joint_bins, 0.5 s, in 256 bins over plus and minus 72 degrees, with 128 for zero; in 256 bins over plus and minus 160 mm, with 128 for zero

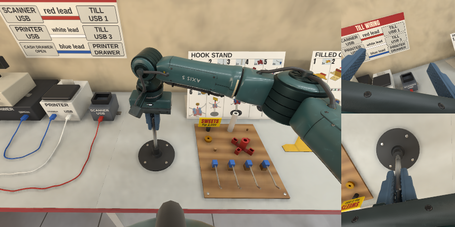R joints 85 3 -86 74 -96 92 -104, 478 54 163, 2 0 -100, 8 100 0, 11. L joints 22 36 45 143 -115 89 -19, 388 363 446, 98 -18 -7, -19 -88 -43, 110. Torso joints 408. Base. Head 0 42. Camera 113 1 543, 74 0 -67, 0 -100 0

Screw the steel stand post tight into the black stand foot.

126 128 130 128 126 130 232 0 128 128 128 128 128 128 128 255 128 128 128 128 128 128
